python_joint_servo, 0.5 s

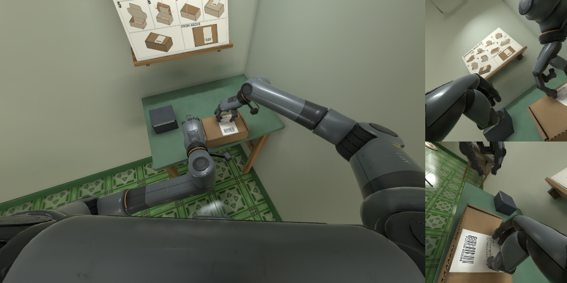R joints 52 42 -58 87 89 -55 -41, 594 -47 886, 1 1 -100, 13 99 2, 37, tips 16 21 123, 26 77 125, 6 73 125, -13 40 67. L joints 12 32 -66 119 -55 -92 88, 470 85 975, 63 21 -75, -70 -24 -67, 19, tips 16 -29 123, 25 -65 125, 6 -65 125, -13 -40 66. Torso joints 706. Base. Head 2 58. Camera 119 3 1446, 53 2 -85, 3 -100 0
right.servo_j([0.913, 0.730, -1.020, 1.510, 1.560, -0.960, -0.714])
right.gripper.move(0.037)
right.move_thumb(0.016, 0.021, 0.123)
right.move_index(0.026, 0.077, 0.125)
right.move_middle(0.006, 0.073, 0.125)
right.move_ring(-0.013, 0.040, 0.067)
left.servo_j([0.218, 0.565, -1.153, 2.080, -0.962, -1.614, 1.532])
left.gripper.move(0.019)
left.move_thumb(0.016, -0.029, 0.123)
left.move_index(0.025, -0.065, 0.125)
left.move_middle(0.006, -0.065, 0.125)
left.move_ring(-0.013, -0.040, 0.066)
torso.move(0.706)
base.move(0.000, 0.000, 0.000)
head.move(0.032, 1.016)

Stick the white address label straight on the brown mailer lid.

right.servo_j([0.892, 0.752, -1.030, 1.544, 1.551, -0.964, -0.700])
right.gripper.move(0.029)
right.move_thumb(0.017, 0.024, 0.124)
right.move_index(0.026, 0.070, 0.124)
right.move_middle(0.006, 0.071, 0.126)
left.servo_j([0.220, 0.562, -1.153, 2.077, -0.960, -1.615, 1.531])
left.gripper.move(0.020)
left.move_thumb(0.016, -0.030, 0.123)
left.move_index(0.025, -0.064, 0.124)
left.move_ring(-0.013, -0.041, 0.066)
base.move(0.000, 0.000, -0.001)
head.move(0.030, 1.015)
